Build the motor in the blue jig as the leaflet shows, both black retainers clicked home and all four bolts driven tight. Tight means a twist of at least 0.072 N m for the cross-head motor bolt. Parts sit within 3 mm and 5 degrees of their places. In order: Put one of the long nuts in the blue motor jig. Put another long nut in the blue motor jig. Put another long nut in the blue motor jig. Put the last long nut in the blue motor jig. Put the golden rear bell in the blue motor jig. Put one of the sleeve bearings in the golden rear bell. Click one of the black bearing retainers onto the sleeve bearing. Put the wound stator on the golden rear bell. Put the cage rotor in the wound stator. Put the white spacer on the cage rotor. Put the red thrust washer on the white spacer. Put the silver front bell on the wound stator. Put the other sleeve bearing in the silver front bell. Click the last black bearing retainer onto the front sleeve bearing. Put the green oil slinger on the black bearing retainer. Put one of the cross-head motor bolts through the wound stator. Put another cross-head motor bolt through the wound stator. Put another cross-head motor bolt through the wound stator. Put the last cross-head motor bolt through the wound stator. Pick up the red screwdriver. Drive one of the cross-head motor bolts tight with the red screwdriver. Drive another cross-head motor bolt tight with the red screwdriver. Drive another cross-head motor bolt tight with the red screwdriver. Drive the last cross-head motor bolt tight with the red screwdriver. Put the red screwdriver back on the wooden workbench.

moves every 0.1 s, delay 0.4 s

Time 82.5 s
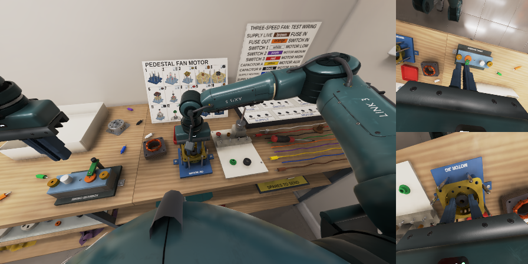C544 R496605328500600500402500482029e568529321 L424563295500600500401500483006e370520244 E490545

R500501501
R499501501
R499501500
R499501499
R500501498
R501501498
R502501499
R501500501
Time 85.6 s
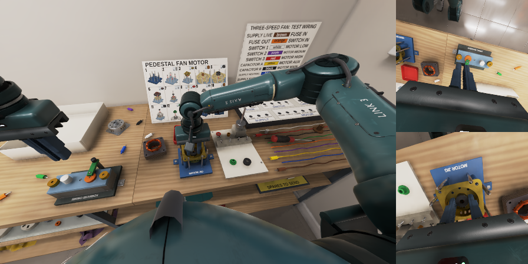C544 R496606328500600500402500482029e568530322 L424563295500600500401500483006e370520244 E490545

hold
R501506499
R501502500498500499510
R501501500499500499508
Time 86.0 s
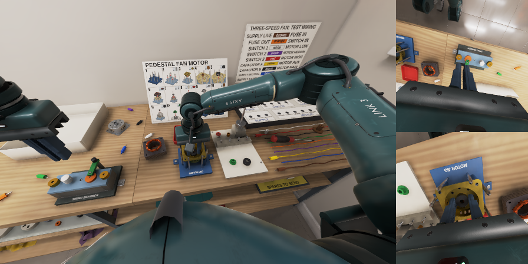C544 R496606328500600501402500482029e568530322 L424563295500600500401500483006e369521244 E490545

R500499500500500500500
hold
hold
hold
R500495500
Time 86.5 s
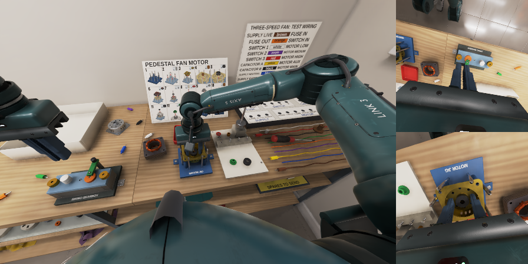C544 R497606327501600500402501482037e568530321 L424563295500600500401500483006e370520244 E490545

R500490500500500500476
R500492500
hold
hold
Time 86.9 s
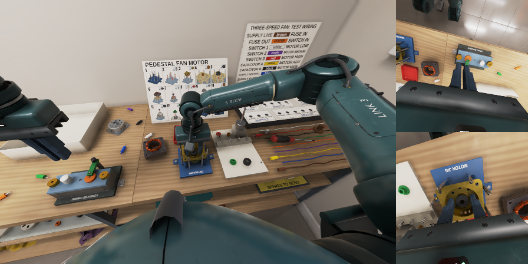C544 R497605327500600500402500482037e568530321 L424563295500600500401500483006e370520244 E490545

hold
hold
hold
R500504500
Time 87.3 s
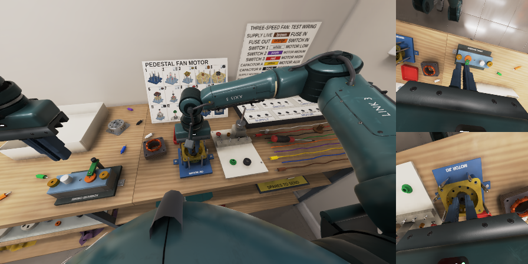C544 R496603327500600500402500482013e569529321 L424563295500600500401500483006e370520244 E490545

R500507499
R501509499
R502512498
R502516498
R502519497
R502519497
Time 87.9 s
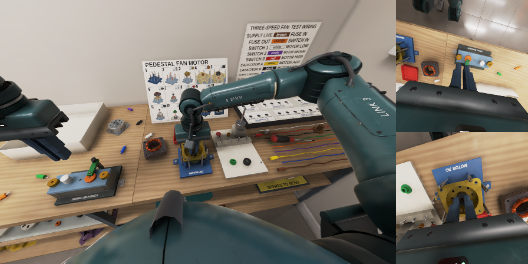C544 R496604328500600500402500482013e569529321 L424563295500600500401500483006e370520244 E490545

hold
hold
R503503497 L507506513500499500540
R504486497 L515513526500497500540
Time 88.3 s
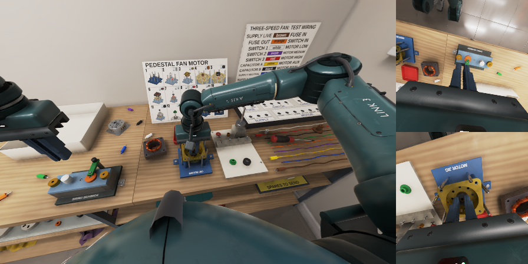C544 R496604328500600501402500482013e569530322 L424563295500600500401500483006e369521244 E490545

R507467499 L521520532500496500540
R513454499 L523525532500496500540
R524457497e527476489 L522528533500496500540
R534465497e535480485 L522529535500496500540
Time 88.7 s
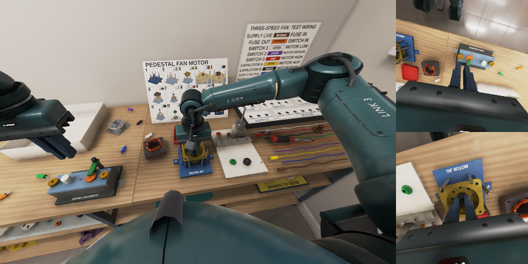C544 R498602326501600500402501482013e570528321 L427565300500600500402500481016e372519249 E490545

R541472497 L523530535500496499540
R544477496 L523530534501496499540
R546480496 L522530534501496500540e524508533
R547481496 L522530533501496500533e527507532
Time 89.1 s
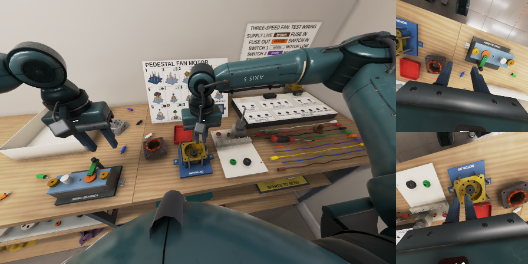C544 R507584326500600500402500482013e581519316 L437577314499600499403499475052e379519266 E490545

R546480496 L522531533501496500500
R546480496500501500500 L520531532500497500500
R546480497 L516529525500497499500
R547481496 L512524517
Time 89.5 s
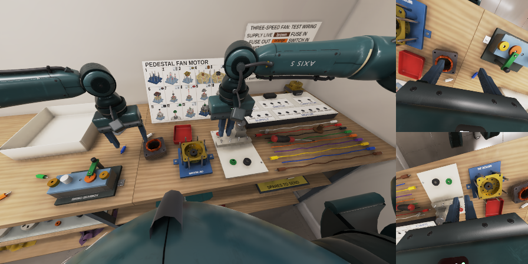C544 R527575324500600500402500482013e600518306 L447590329500600499405500469088e390523281 E490545

R546480496499500499500 L506516509501499500500
R546481496e524507468 L501509503
R547483496e522510468
R546488496e519513470 L500501500
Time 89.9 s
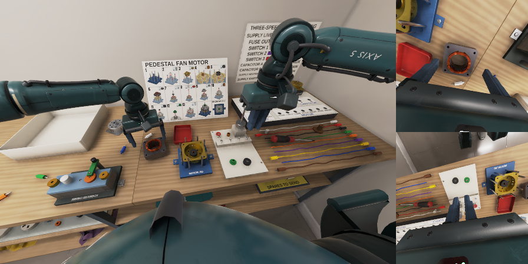C544 R547566323499600500401499483013e616521292 L454602339500600499406500465103e399530290 E490545

R537502497500501499500
R525515498
R513514500
hold
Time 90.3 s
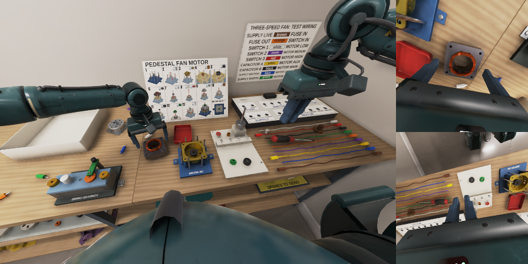C544 R567559321500600500401499483013e625525278 L454605340500600500406500465103e400531291 E490545

R500500500
hold
hold
hold
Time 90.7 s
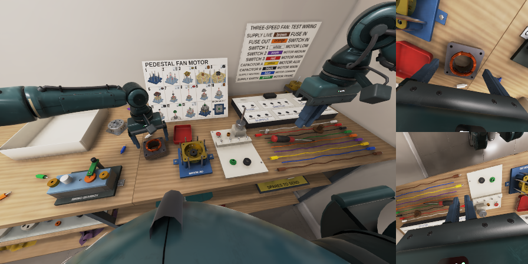C544 R574563320500600500401500484013e628529273 L454605340500600500406500465103e400531291 E490545

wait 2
L499506499
L499513498
L499519499
L500519499
L501512500
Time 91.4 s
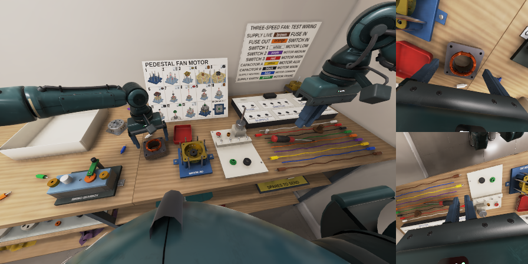C544 R574563320500600500401500484013e628529273 L454605340500600500406500465103e400531291 E490545

hold
L500500500
L500500500500500500460
L500500500500500500460
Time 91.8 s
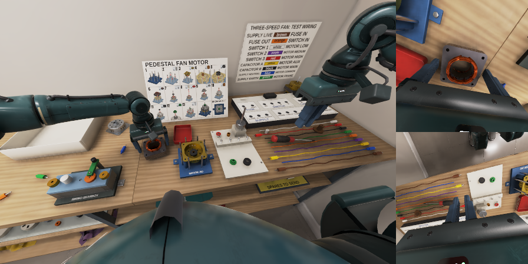C544 R574563320500600500401500484013e628529273 L454612340500600500406500465103e401535291 E490545

L500500500500500500460
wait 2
L500500500500500500460
L500500500500500500460
L500500500500500500490
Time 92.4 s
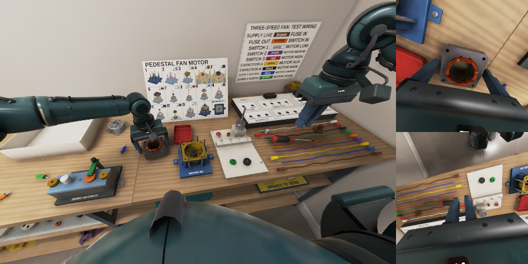C544 R574563320500600500401500484013e628529273 L454613340500600500406500465095e401535291 E490545

L500500500500500500490
L500500500500500500490
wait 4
L500481500e500486499
L501462500
L504446501
L506440498500501500500
L512442497500502500500
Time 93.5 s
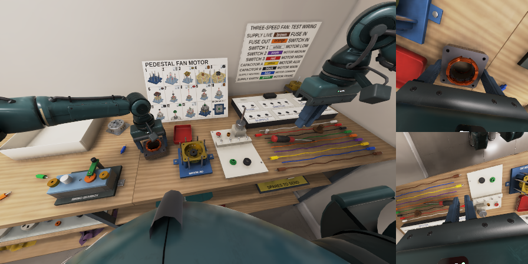C544 R574563320500600500401500484013e628529273 L454612339500600499406500465088e401533291 E490545

L521449495501503500500e510475501
L535468492501504500500e519483508
L547485489500506500500e527490513
L553496487500507500500e533494515
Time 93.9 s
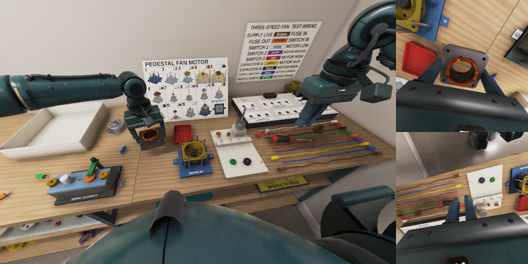C544 R574562320500600500401500484013e628529273 L456590339500600499406500466088e401523289 E490545

L553496487501507500500e534495514
L552500486500507500500e536499514
L548506488500506499500e537502513
L534517492500504499500e526507509
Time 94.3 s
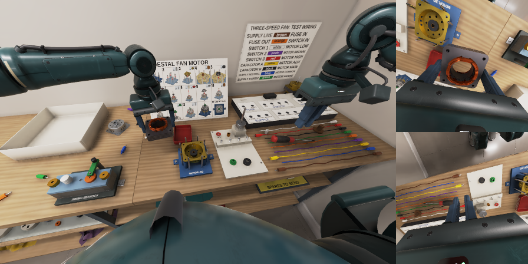C544 R574563320500600500401500484013e628529273 L472580335500600499404499473088e412518294 E490545

L517525496500502500500e513513506
L504520498500501500500e505511504
L500509500e500505501
L500501500e500501500
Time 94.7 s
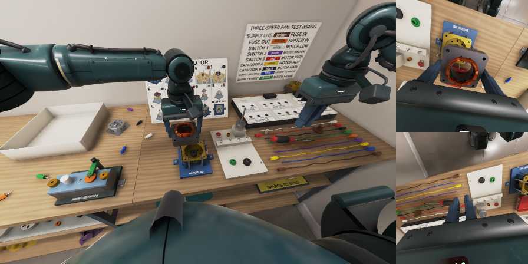C544 R574563320500600500401500484013e628529273 L494583330500600500402500482088e426519300 E490545

Le500500500
hold
hold
hold
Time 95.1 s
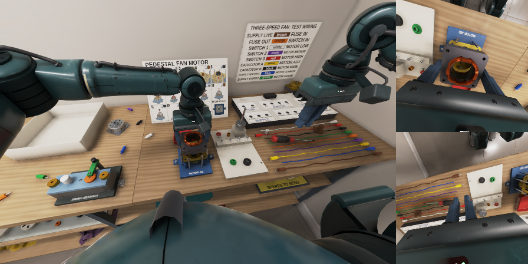C544 R574563320500600500401500484013e628529273 L497591329500600500401500484088e428523301 E490545

L500498499
L499500498499500499500
L499501498
L499501499
L500501500
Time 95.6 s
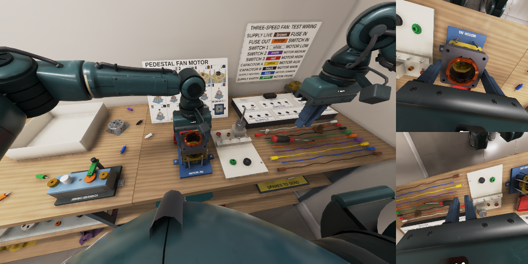C544 R574563320500600500401500484013e628529273 L497591329500600500401500484088e428523301 E490545

L500502500
hold
hold
hold
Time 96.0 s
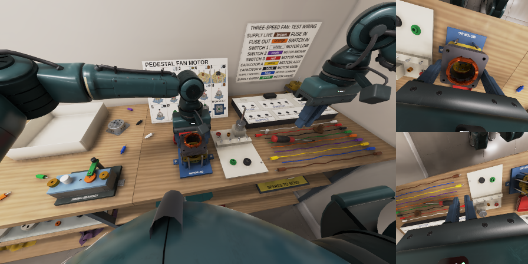C544 R574563320500600500401500484013e628529273 L496593329501600499401501484088e427524301 E490545

L500505500
L500512500
L500511500
L500505500
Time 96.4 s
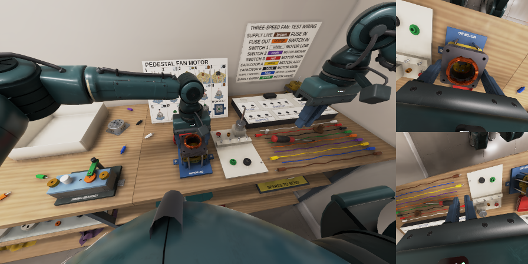C544 R574563320500600500401500484013e628529273 L496594329501600499401501484088e427525301 E490545

L500501500e501498500
L500500500e501498500
L500499500e501499500
Le501498500
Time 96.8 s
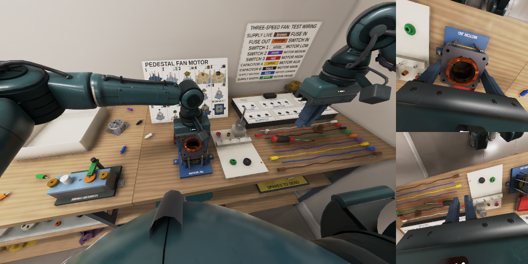C544 R574563320500600500401500484013e628529273 L496599329501600499401501484088e427528302 E490545

hold
hold
L500500500
L500504500500499500514
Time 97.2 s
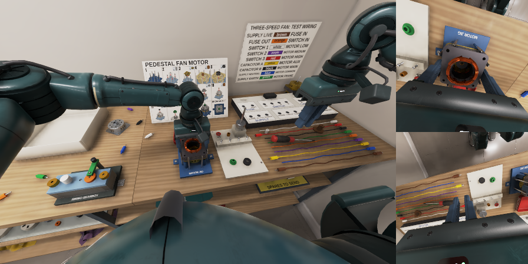C544 R574563320500600500401500484013e628529273 L496600329500600499401500484088e428527302 E490545

hold
L500503499
hold
hold
hold
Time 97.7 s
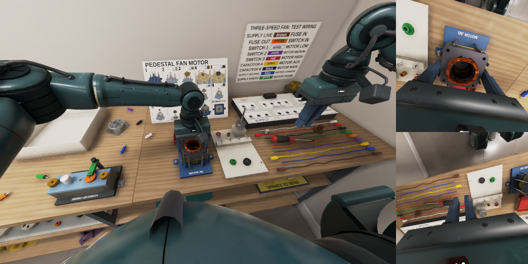C544 R574563320500600500401500484013e628529273 L496601329500600499402500483098e428528302 E490545

R491500515500500500511 L500481500
R482501531 L499461499
R476504542 L497450499
R474508545500499500500 L494447498500501500500e493473492
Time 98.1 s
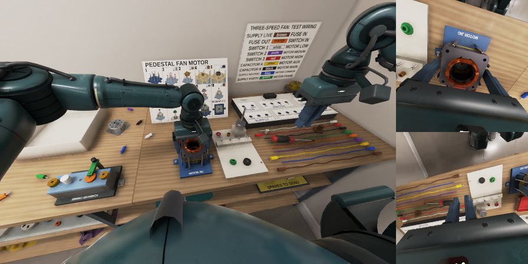C544 R574563320500600500401500484013e628529273 L496601329500600499401500483102e428528302 E490545

R474511546 L491446496e492471490
R474513547 L487449494e488474488
R474514547e467493534 L478455490
R474514545e466495531 L469463486
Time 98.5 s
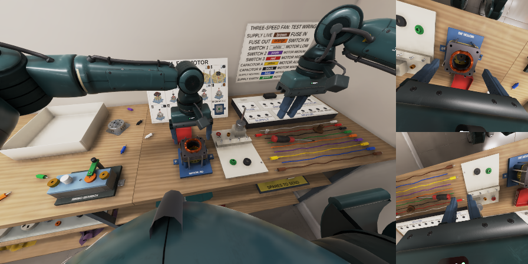C544 R565565337500600499401500483024e620524288 L495581328501600499401500483102e425518299 E490545

R477516538 L459478481
R483517530501499501500 L453491478500500500500
R491513517 L451499477
R497508506 L451501477e456504470
